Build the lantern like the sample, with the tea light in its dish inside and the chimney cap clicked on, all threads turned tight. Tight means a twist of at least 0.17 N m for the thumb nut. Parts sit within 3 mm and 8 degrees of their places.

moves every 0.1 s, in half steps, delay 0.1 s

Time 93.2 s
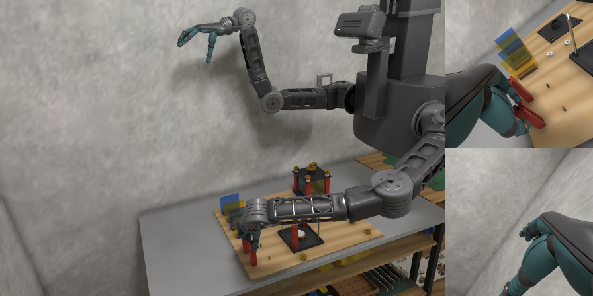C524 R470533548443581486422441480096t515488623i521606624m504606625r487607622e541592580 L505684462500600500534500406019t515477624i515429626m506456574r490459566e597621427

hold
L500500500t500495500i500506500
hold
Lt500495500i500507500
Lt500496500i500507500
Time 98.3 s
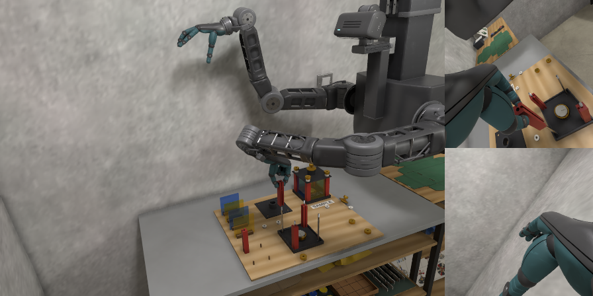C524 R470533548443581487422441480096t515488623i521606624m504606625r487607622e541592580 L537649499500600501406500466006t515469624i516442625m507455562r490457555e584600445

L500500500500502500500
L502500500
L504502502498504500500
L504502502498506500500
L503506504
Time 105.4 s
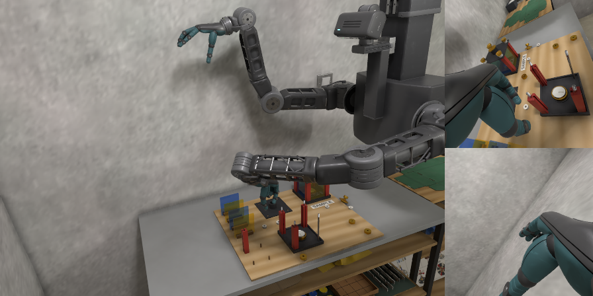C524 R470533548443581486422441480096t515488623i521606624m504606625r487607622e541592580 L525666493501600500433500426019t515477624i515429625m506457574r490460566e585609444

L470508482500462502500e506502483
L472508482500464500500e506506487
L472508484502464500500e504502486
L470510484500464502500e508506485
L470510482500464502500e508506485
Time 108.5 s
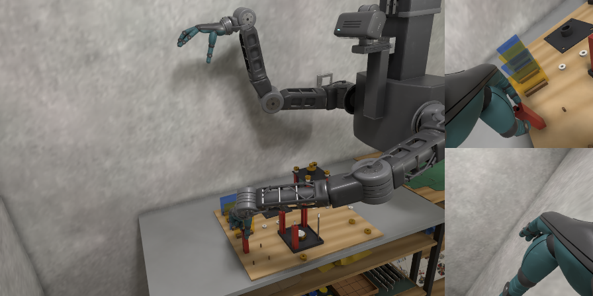C524 R470533548443581487422441480096t515488623i521606624m504606625r487607622e541592580 L500684479500600500533501406019t515477624i515429625m506457574r490460566e589617438

L500500500t500495500i500505500
hold
Lt500495500i500505500
Lt500496500i500505500
Lt500496500i500505500
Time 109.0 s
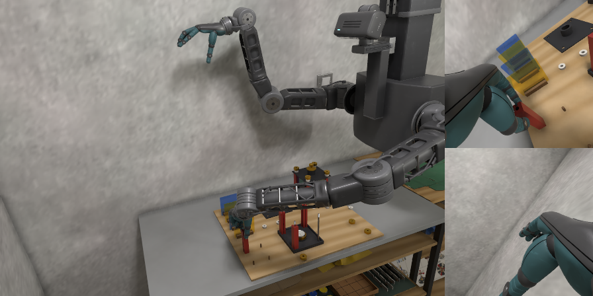C524 R470533548443581486422441480096t515488623i521606624m504606625r487607622e541592580 L500684479500600500533500406011t515472624i515434625m506457574r490460566e589617438

Lt500496500i501505500
Lt500496500i501505500
Lt500500499i500502500
Lt501493498i501507498m500500499r500500499
Lt501486496i502513495m500500497r500500497
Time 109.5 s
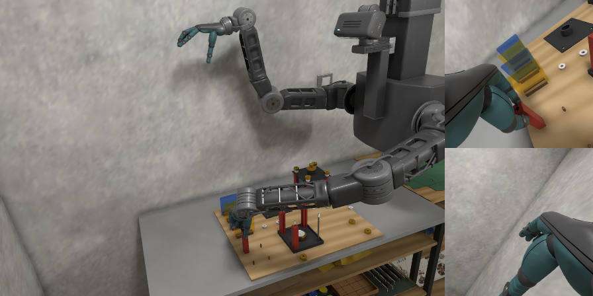C524 R470533548443581486422441480096t515488623i521606624m504606625r487607622e541592580 L500684479500600500533501406007t515469624i516439626m506457574r490460566e589617438

Lt502481494i503518493
Lm500500497r500500497
Lt502482494m500500497r500500497
Lm500500497
Lm500500497r500500497
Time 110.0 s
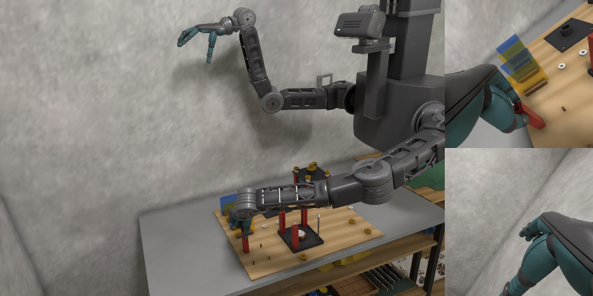C524 R470533548443581486422441480096t515488623i521606624m504606625r487607622e541592580 L500684479500600500533500406004t515467624i516440625m506456570r490460561e589617438

L500498500
L500488500m500500497r500499497
L500472500
L500448500
L502430498m500500497r500499498e505456474
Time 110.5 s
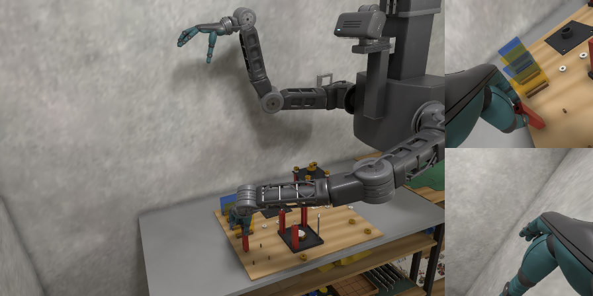C524 R470533548443581486422441480096t515488623i521606624m504606625r487607622e541592580 L500681479500600500533500406004t515467624i516440625m507456566r490459557e590616437

L514418500
L530418500
L556428503t502482494m500499498r500499500
L576442506
L592452506e558466423
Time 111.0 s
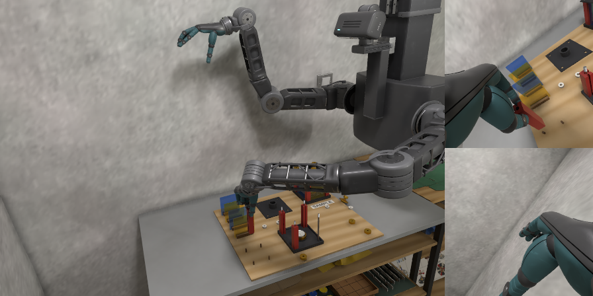C524 R470533548443581486422441480096t515488623i521606624m504606625r487607622e541592580 L508661480499600500533500406005t515467624i516440625m507455563r490458556e594605425

L600460507e557466431
L604462507e561468435
L606464510
L606462508
L604462507
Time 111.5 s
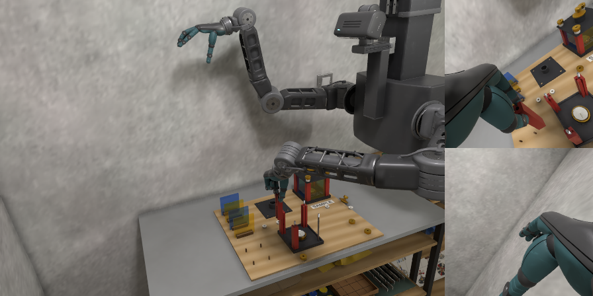C524 R470533548443581486422441480096t515488623i521606624m504606625r487607622e541592580 L535650482499600500533500406005t515467624i516440625m507455562r490457556e611597408

L604462507e566478458
L602466507e563476466
L592478506
L578494506
L558512505500502500500
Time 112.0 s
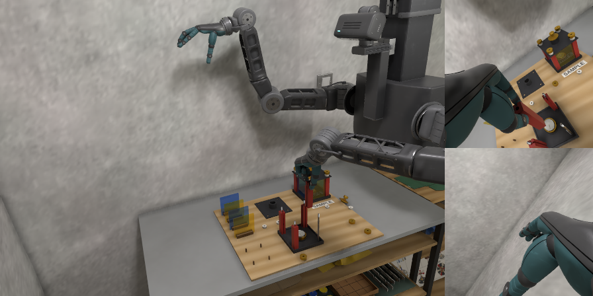C524 R470533548443581486421441480096t515488623i521606624m504606625r487607622e541592580 L560643484499600500533500406005t515467624i516440625m507455562r490457556e628592397

L538526505
L518530502
L504528501
L500516500
L500506500
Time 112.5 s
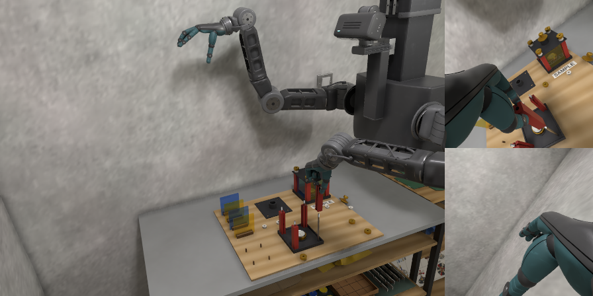C524 R470533548443581486422441480096t515488623i521606624m504606625r487607622e541592580 L567649485499600500532500405005t515467624i516440625m507455562r490457556e633595395

hold
hold
L498500500
hold
L498502498
L498504498500502498500
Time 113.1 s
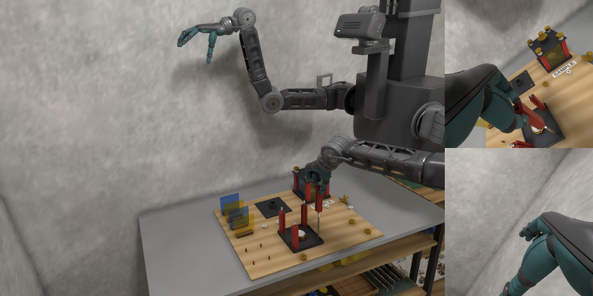C524 R470533548443581486422441480096t515488623i521606624m504606625r487607622e541592580 L567649485499600500532500405005t515467624i516440625m507455562r490457556e633595395

L498508498
L498512500
L498514500
L500514500
L500512500
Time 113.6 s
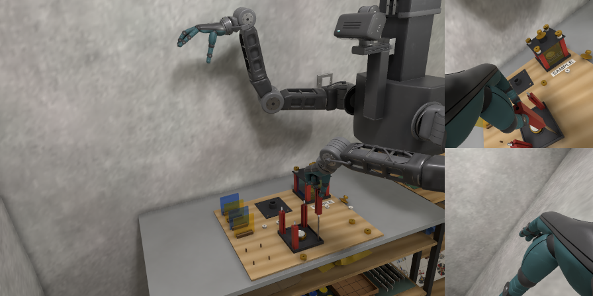C524 R470533548443581487422441480096t515488623i521606624m504606625r487607622e541592580 L567652484500600500531500405005t515467624i516440625m507455562r490457556e632596395

hold
hold
L502508500
hold
hold
L504502499e502496498
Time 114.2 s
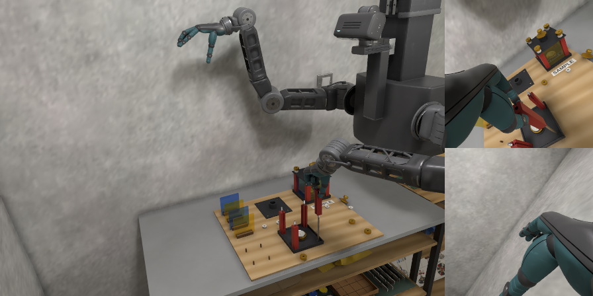C524 R470533548443581486422441480096t515488623i521606624m504606625r487607622e541592580 L566652484499600500531500405005t515467624i516440625m507455562r490457556e632597395

Re499500504 L504496499e502492498
L502490500e502492498
L500486500e502494498
hold
L500496500
